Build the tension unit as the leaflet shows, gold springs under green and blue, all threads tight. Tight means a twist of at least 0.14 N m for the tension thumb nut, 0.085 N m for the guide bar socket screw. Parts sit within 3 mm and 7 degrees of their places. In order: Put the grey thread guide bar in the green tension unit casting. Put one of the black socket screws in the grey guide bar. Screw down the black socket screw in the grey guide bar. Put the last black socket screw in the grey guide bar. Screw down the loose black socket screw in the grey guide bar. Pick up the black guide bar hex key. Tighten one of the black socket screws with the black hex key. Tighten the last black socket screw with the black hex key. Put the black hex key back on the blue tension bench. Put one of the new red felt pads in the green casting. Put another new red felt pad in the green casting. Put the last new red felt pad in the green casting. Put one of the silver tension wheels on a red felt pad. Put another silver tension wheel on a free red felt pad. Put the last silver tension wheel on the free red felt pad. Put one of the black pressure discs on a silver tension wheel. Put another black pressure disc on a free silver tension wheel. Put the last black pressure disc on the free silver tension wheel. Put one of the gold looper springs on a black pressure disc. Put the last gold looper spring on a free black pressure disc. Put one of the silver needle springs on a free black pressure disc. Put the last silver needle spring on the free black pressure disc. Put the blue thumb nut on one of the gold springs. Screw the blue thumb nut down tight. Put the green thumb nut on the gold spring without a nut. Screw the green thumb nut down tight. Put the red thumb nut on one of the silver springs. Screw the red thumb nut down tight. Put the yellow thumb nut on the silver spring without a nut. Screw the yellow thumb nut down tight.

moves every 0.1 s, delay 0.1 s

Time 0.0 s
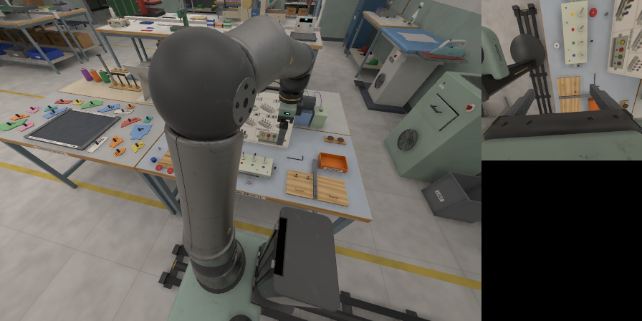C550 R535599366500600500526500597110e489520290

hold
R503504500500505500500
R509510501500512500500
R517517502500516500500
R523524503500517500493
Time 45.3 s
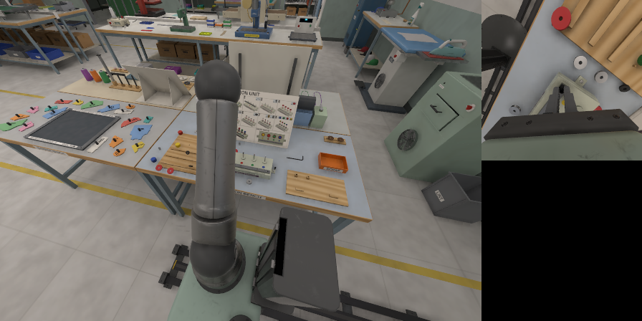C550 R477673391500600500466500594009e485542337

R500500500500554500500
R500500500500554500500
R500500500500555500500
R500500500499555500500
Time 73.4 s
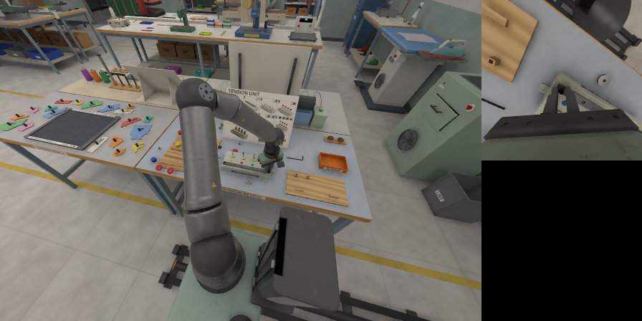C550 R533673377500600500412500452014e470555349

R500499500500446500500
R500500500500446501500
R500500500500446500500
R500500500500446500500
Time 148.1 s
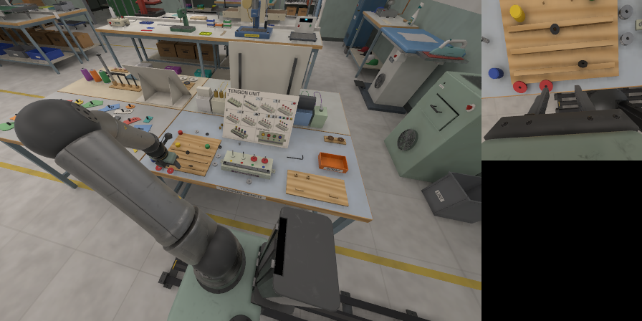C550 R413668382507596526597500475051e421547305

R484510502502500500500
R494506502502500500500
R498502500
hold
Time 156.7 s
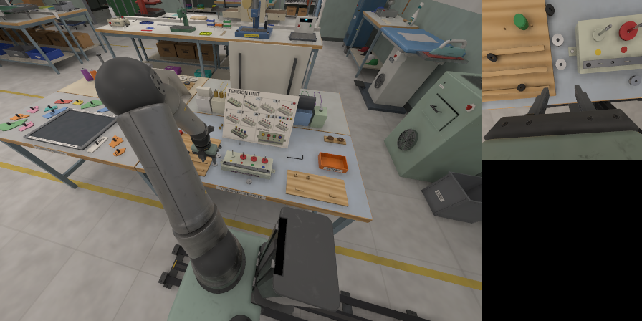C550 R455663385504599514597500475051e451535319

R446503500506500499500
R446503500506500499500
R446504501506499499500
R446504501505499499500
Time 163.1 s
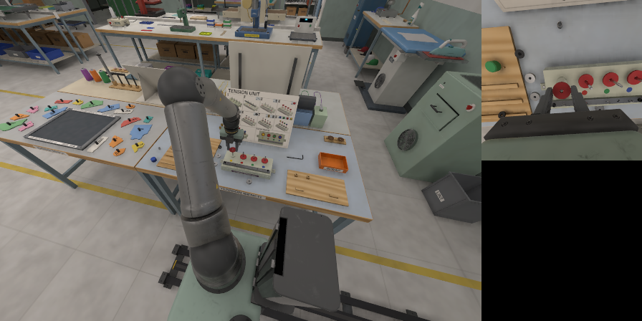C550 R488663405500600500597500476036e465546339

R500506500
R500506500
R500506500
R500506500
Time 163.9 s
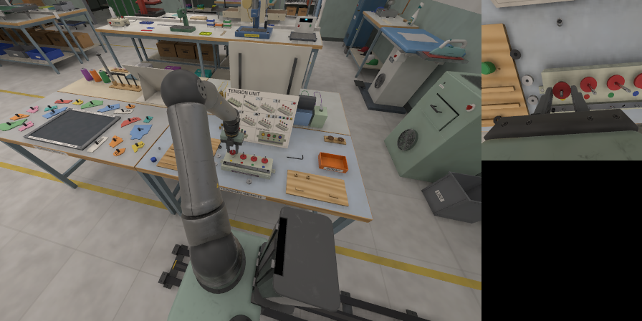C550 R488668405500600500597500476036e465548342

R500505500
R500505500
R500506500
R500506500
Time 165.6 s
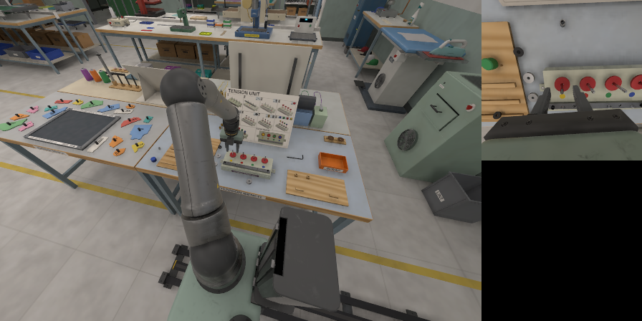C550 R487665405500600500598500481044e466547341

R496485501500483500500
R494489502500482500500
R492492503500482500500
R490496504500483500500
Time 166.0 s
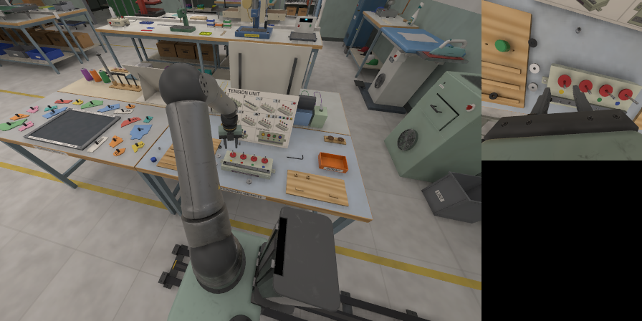C550 R486658406500600500600500506044e468544337

R489499504500483500500
R487503504500483500500
R485506504500483500500
R483509505500483500500
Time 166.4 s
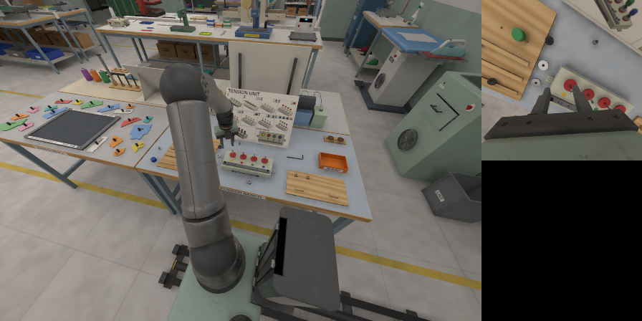C550 R480658408500600500593500536044e468544337

R484510506500482500500
R484512506500482500500
R484513505500483500500
R485512505501483500500
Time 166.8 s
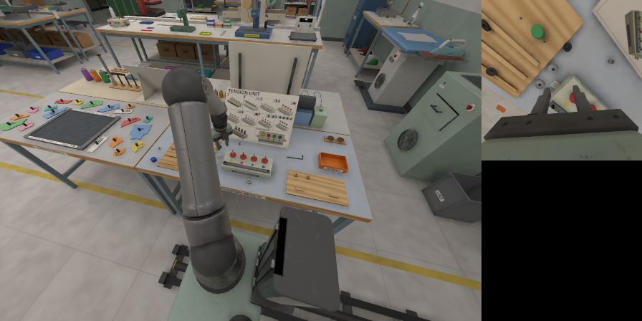C550 R473663410500600499581500559044e467547340

R486512504501483500500
R488512503500483500500
R490511503500483500500
R494510502500483500500
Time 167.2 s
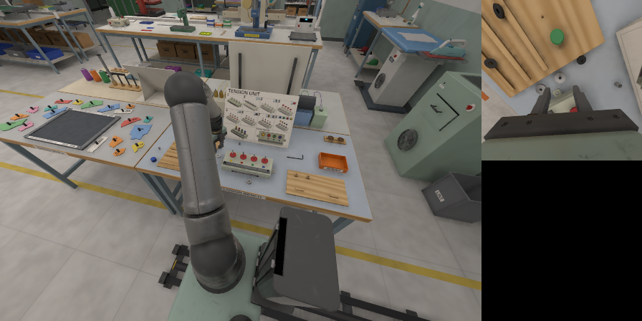C550 R467668412500600500562500578044e466550343

R496509502500483500500
R498508501500485500500
R498507500500487500500
R499504500500492500500
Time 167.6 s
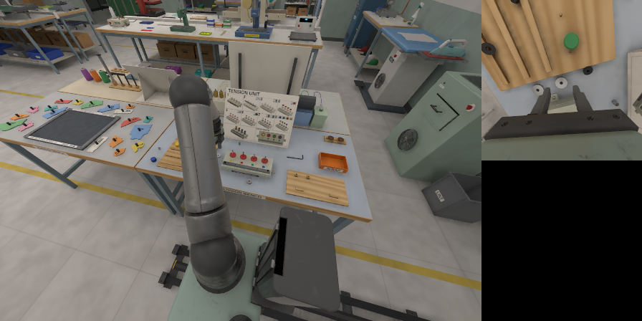C550 R466672413500600500544500590044e467552346

hold
hold
R501512500
R501523500
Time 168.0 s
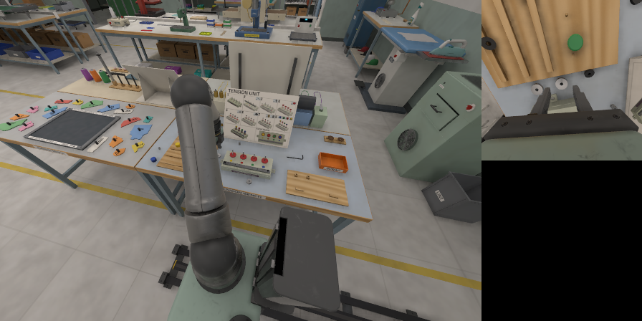C550 R465673413500600500537500593044e468553346

R501525500
R500519500
R500511500
hold
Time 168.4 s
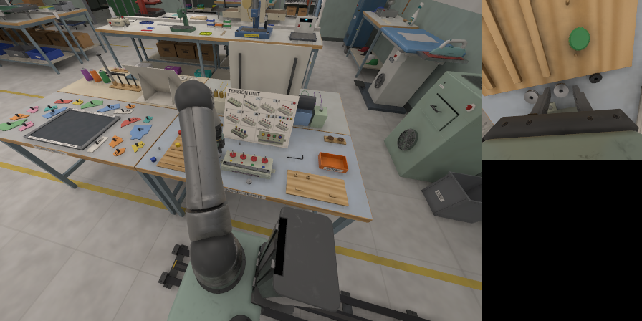C550 R466682413500600500537500593044e468558350

hold
R500500500500500500493
hold
R500500499500500500495
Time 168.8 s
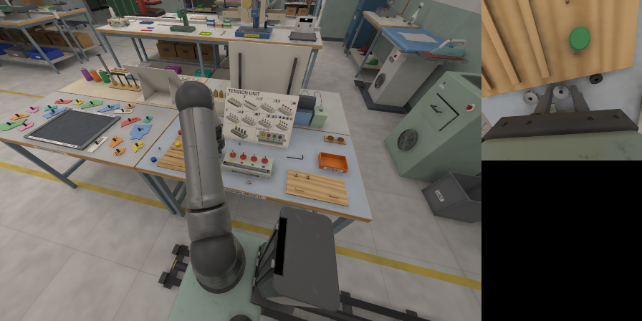C550 R466683413500600500537500593037e468559351

hold
hold
R500500501500500500493
hold
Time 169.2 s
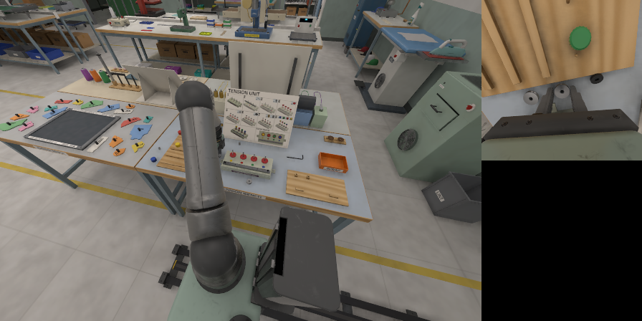C550 R466683413500600500537500593029e468559351

R500500500
hold
R500500500500500500494
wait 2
R501489497500502500500
R503479492500503500500
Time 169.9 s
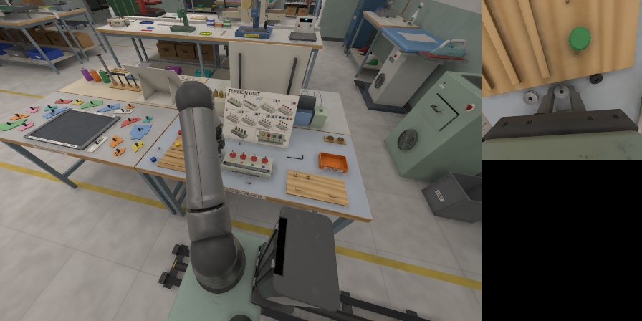C550 R466683413500600500537500593029e468559351

R507472480500505500500
R513470469500507500500
R521471465500509500500
R528475468499510500500
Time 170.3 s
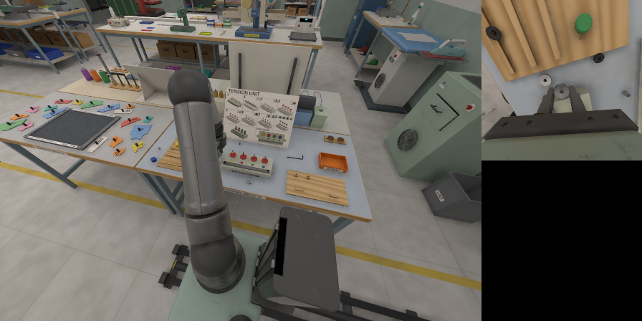C550 R470670403500600501546499589029e469548342

R538480477499512500500
R545484485500513500500
R549488492500514500500
R551490496499514500500
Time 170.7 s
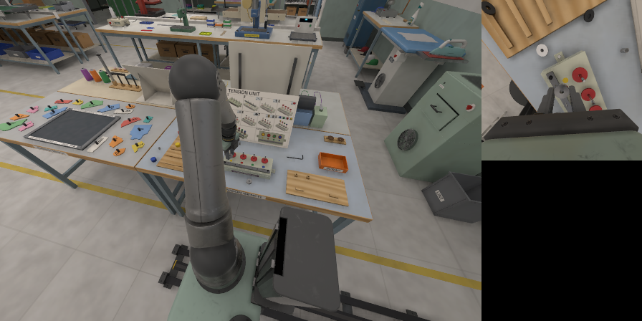C550 R484663394500600501559499581029e476538332

R552493499499514500500
R552494502500514500500
R551495502500512500500
R551496503500511500500
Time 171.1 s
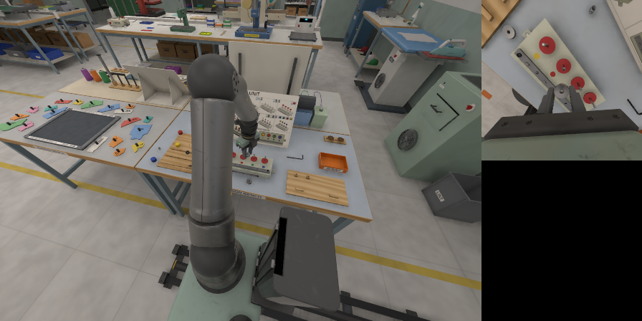C550 R507659393500600500575500566029e485538331

R547499502500510499500
R540501502500508499500
R526506501500506500500
R514509501501504500500
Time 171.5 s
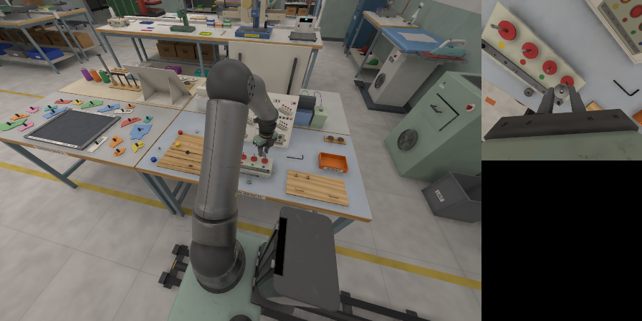C550 R529659394500600500585500553029e493541334

R505506500
hold
R500500500
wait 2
R500501500
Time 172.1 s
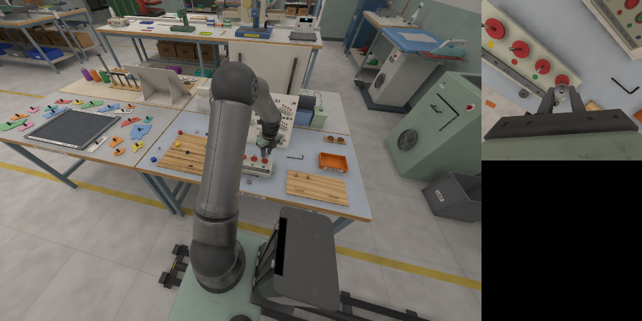C550 R531661394500600500586500551029e495543336

R500502501
R500504501
R500505500
R500505500
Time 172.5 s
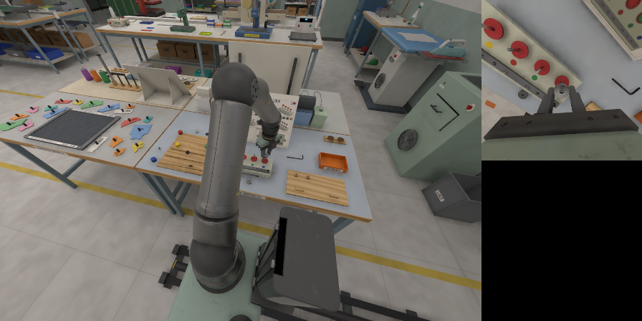C550 R531662394500600500586500551029e495543336

R500506500
R500506500
R500506500
R500505500
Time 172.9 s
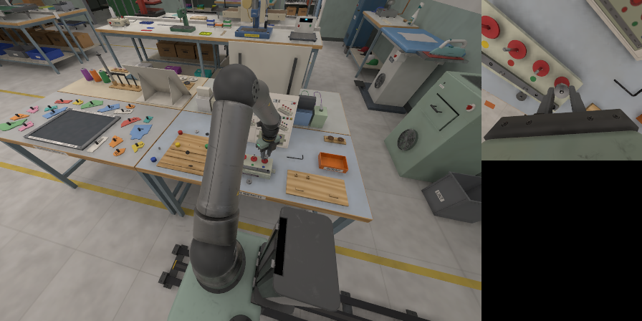C550 R531664394500600500586500551029e495544338

R500505500
R500505500
R500506500
R500506500
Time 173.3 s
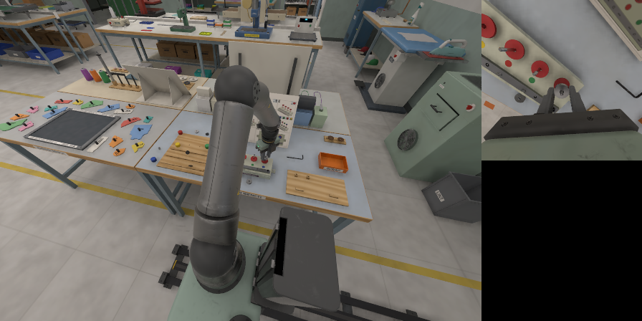C550 R531667394500600500586500551029e496545339

R500506500
R500505500
R500505500
R500505500
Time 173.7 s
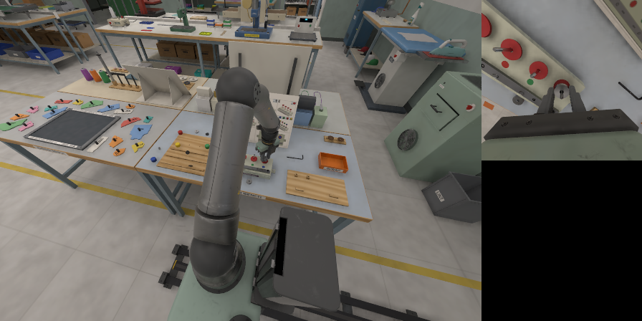C550 R531670394500600500586500551029e496547340

R500506500
R500505500500500500514
R500502500500500500508
hold
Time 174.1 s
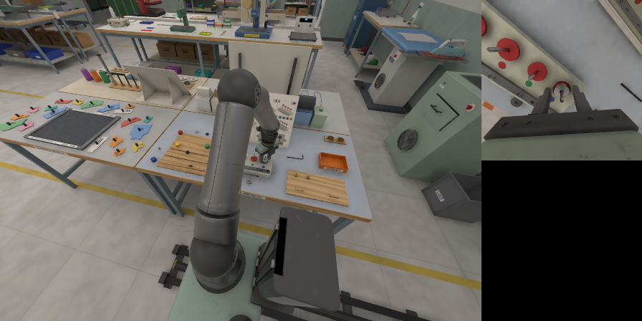C550 R531672394500600500586500551042e497548341

hold
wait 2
R500489500e494495497
R500479498
R498477489
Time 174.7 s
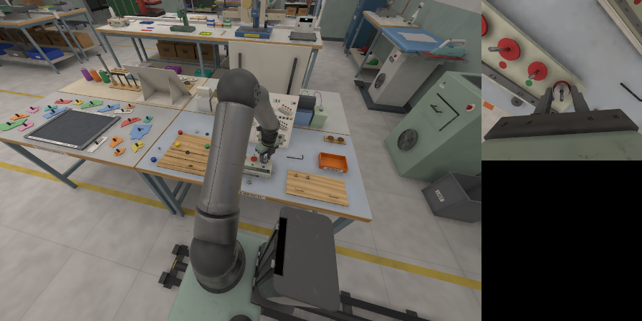C550 R531670394500600500586500551037e496547340

R497482477499501500507
R493488463
R488495454500500500500
R478503457
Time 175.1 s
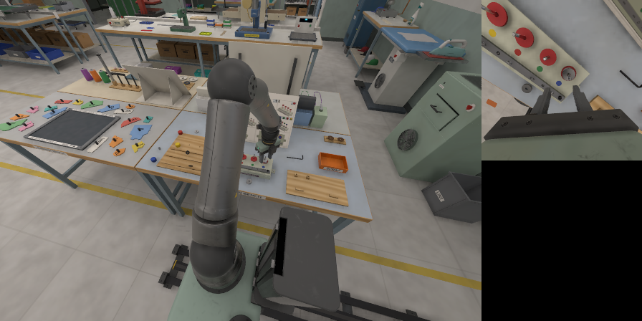C550 R529662384500600500586500550044e493539332

R467510466
R462516478
R464520487
R475520494
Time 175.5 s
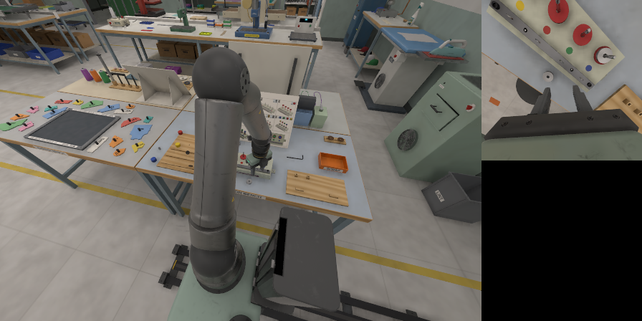C550 R517666369500600500586499550044e489533325

R487517497
R495510499
hold
hold
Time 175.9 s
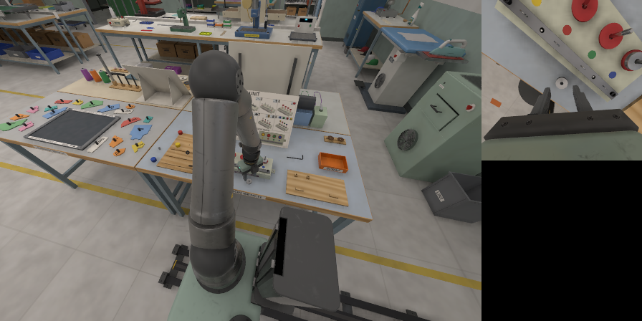C550 R509673367500600500586500551044e487536328

hold
R501512500
R501524500
R500525500
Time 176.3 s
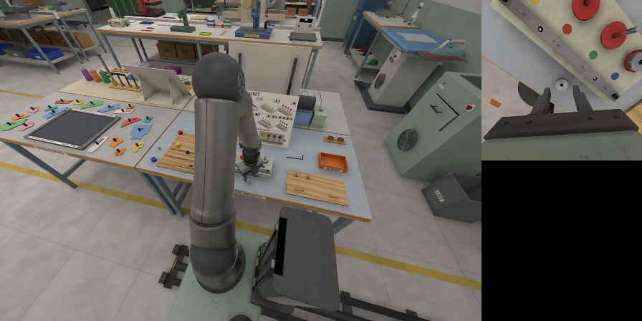C550 R509677368500600500586500550044e487537330

R500519500
R500511500
R500504500
hold
